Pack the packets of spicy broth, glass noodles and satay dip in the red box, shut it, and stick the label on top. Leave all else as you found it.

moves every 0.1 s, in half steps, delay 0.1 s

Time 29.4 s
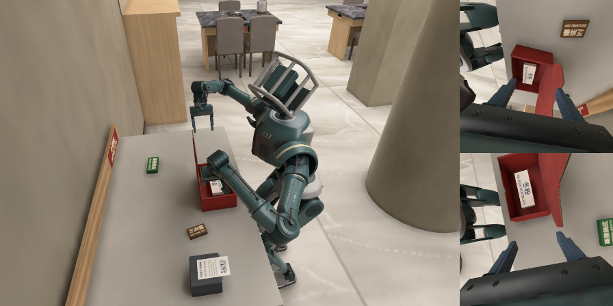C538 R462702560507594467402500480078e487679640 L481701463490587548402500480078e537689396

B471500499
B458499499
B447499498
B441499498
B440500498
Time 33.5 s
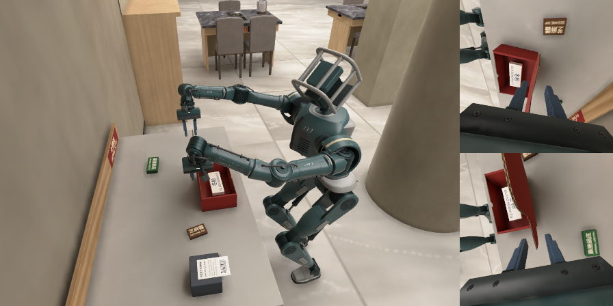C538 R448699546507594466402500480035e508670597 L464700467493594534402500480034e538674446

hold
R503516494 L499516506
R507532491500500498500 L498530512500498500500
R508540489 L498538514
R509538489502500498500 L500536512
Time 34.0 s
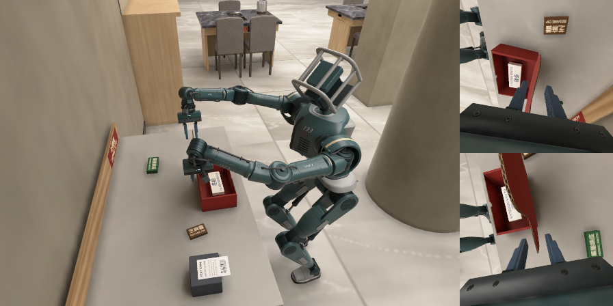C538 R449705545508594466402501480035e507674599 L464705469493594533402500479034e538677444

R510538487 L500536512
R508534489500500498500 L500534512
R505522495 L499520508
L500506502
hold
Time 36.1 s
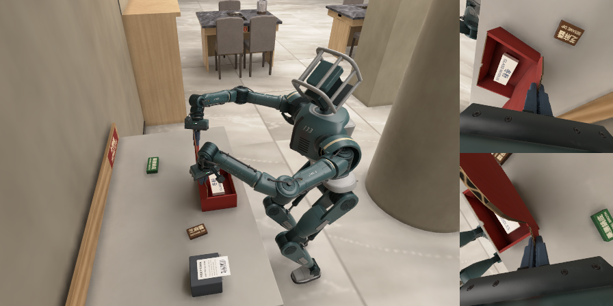C538 R454711543492594467403499522002e509678613 L467711472480594527420500440002e545685433

R511500493500538498500 L507500509500462500500
R511500493500540500500 L509500511502462500500
R511500493500538502500 L509500511502462502500
R513502492500538502500 L510500513501462504500e508496489
R513502492497538504500 L510500513501464506500e508496489
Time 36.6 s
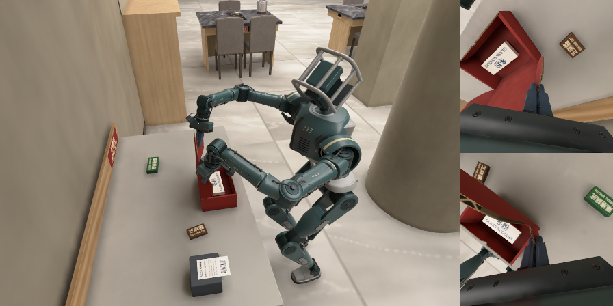C538 R456711542481594471415499552002e510677616 L469711474471594519443499418002e547685431

R515502492497538506500 L512502516501464506500e507500491
R517502492497536508500 L512502516503464508500e505502493
R515504492495536507500 L512502518503464510500e503500496
R515504490495536507500e502490500 L510502517503464510500
R515504490495536507500 L510504517503464508500
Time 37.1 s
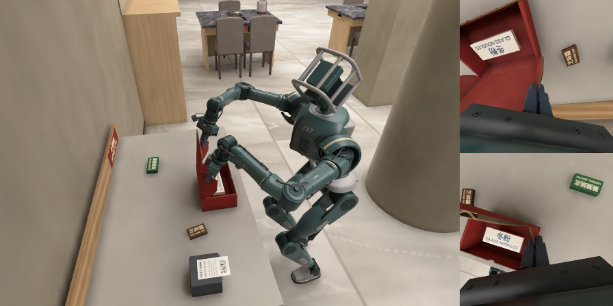C538 R460712540464591478441497581002e512675619 L472712477458591506479496402002e549685428

R513504490495534507500 L508504517503466508500
R514504488493534507500 L510504517505466511500
R516506488493534509500 L510506517504468513500
R518508488492532513500 L512506518504468515500
R523510491490528517500 L518510518503472521500
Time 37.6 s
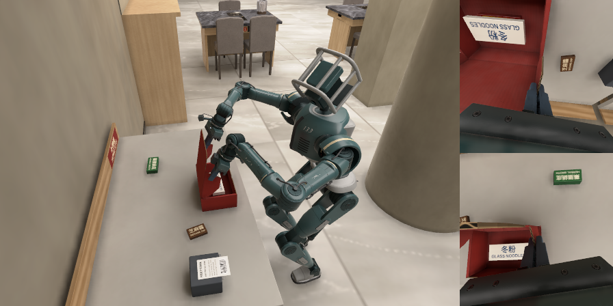C538 R464713539450586487472498596002e511674617 L474713479449586492513499401002e548686429

R527514493489522523500 L522514519503478527500
R529520496490514529500 L526520518500486532500
R531524496492508533500 L528522514498492534500
R531526498492502533500 L528526514495498536500
R531528498494498533500 L527528512493502535500
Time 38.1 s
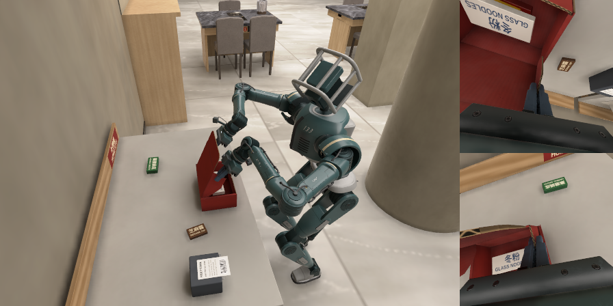C538 R470717539430570490489503599002e512677619 L480717482432571482530504405002e551691426

R529530498496496534500 L525530511491504535500e513528494
R525528497496496530500 L521528511492504531500
R517518496498496518500e497516494 L511516509496502518500
Re499500494 L503506508
R503502492
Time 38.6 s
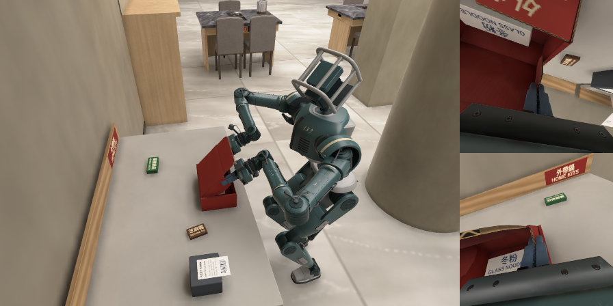C538 R476723540412547487488506599002e511684620 L486723483414547478528507404002e555698424

hold
L499500508498504500528
hold
hold
hold
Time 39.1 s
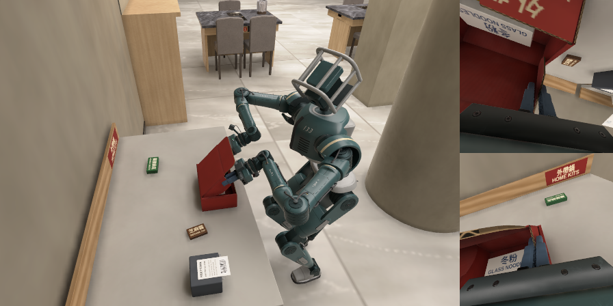C538 R476723540413547487488506599002e511684620 L486723484414547479527507404019e554699424

hold
hold
L502500500
L516492502
L533482506
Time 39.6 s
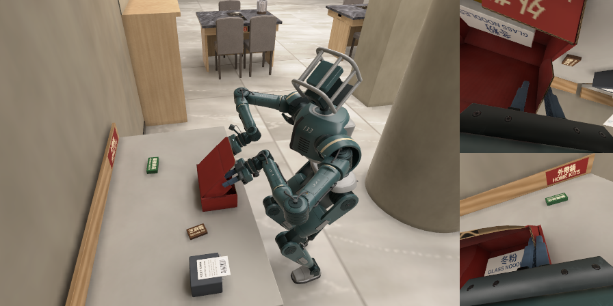C538 R476723539413547486487506599002e511684620 L487723484414547479527507404031e554698424

L543474512
L545474512502500498500
L535474513513496496500
L527472512525494491500e498488500
L521474511534494488500
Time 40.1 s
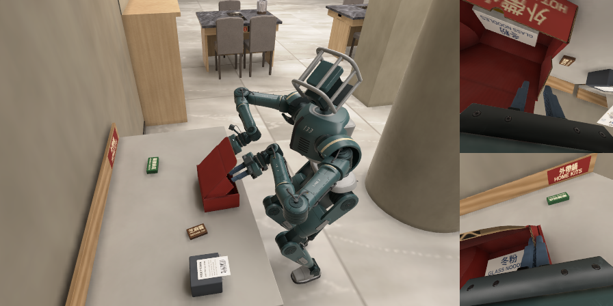C538 R476723539413547485486506599002e511684620 L497716488416551482529515406030e554697424

L521472511536492489500
L521472511534492488500
L521472513534492490500
L519472513534492490500
L518472515536494489500
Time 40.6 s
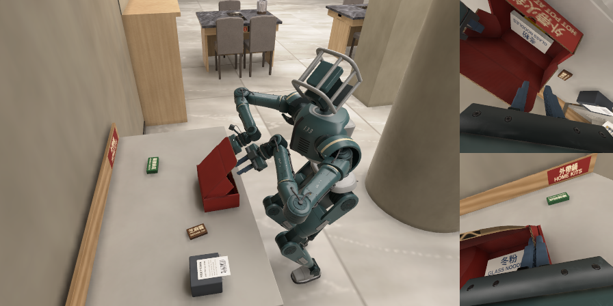C538 R476723539413547485486506599002e511685620 L503708491422563495538541417030e555696423

L516474516536494489500
L514476518536492489500e503496496
L509478521534492490500e498498502
L507478523534494490500
L505480525534494488500
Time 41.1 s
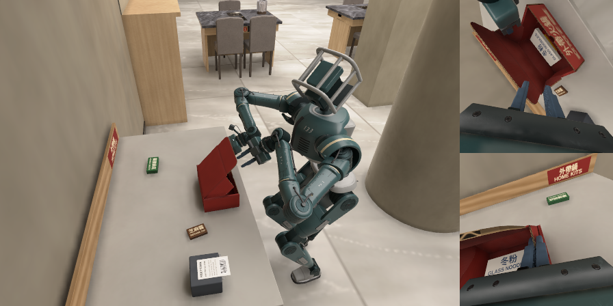C538 R476723539413547485486506599002e511684620 L506702496428569512548561437030e555697423

L501480526536494489500
L496482530536492491500
L494484531534492490500
L493484535534494488500
L489484535536494491500
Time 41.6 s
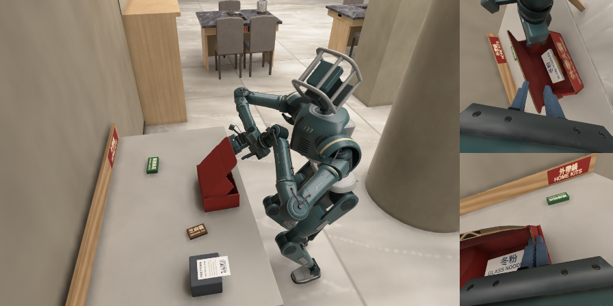C538 R476723539413547485486506599002e511684620 L505697504433569530558572462030e552700427

L487486537536494491500
R498502502500502500500 L485488538536492491500
L485488538534492488500
L485486538536494489500
L485486538536494491500
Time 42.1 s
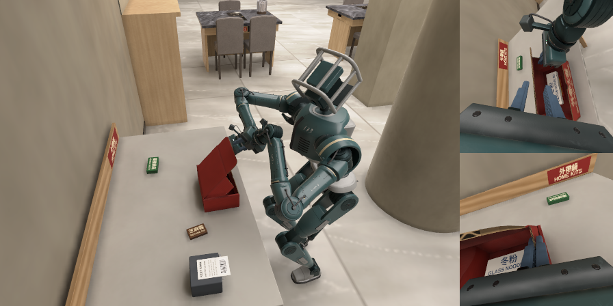C538 R476723539413547485486506599002e511684620 L502694513437563545566574488030e549705431

L485486536534494490500e494522517
L485488536534494490500
L486488532531494492500
L491492521519496494500
hold
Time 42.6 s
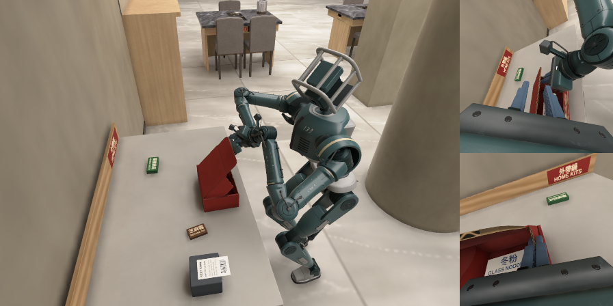C538 R476723539413547485486506599002e511684620 L498690523438552559571569514030e548712437

hold
hold
L503516494500498500500
L504530488
L494536487
L481534491
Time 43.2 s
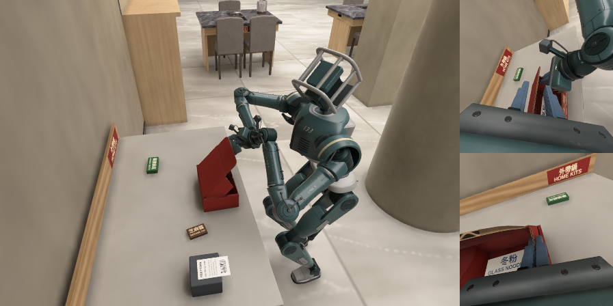C538 R476723539413547485486506599002e511684620 L498694522438552559572568515030e550716436

L474532495
L474528495
L484518496
L494506499
hold
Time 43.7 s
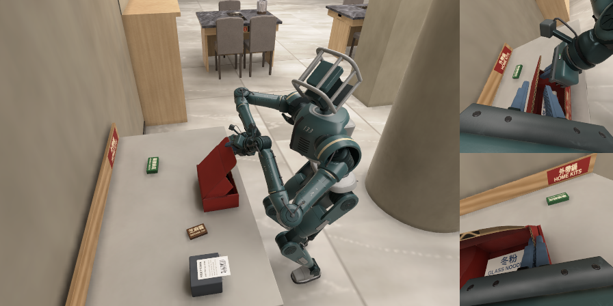C538 R476723539413547485486506599002e511684620 L493701520438552559572568515030e553719435

hold
R500502500500502500528 L500500500502500500470
hold
hold
hold
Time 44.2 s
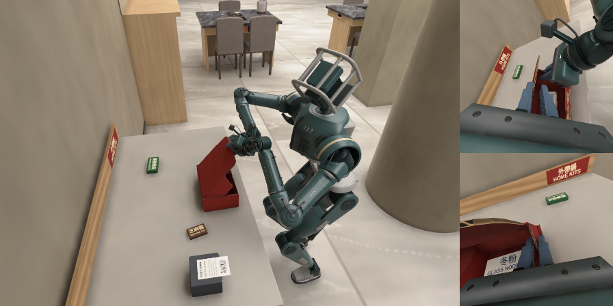C538 R476724539413547486487506599020e511685620 L493701520438551559571568516007e553719435

hold
hold
R502498500
R516490502
R533480506
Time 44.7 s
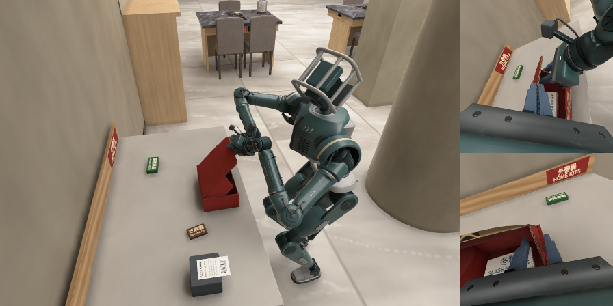C538 R477723539413547486487506599030e511685620 L493701520438551559571569516002e553719435

R543474508
R541476511500498498500
R524488533498496488500
R506502559495494477500e546486593
R496508576494492469500
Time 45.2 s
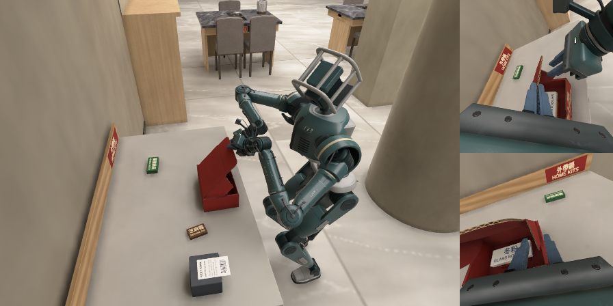C538 R485719547418554482485509598030e516682630 L493701520438551559571569516002e553719435

R492510580493488465500
R479510568491488462500
R467512552491488462500 L500502500498498502500
R450514530493488465500 L502506500496498514500
R436516514493490465500 L506510501495500526500
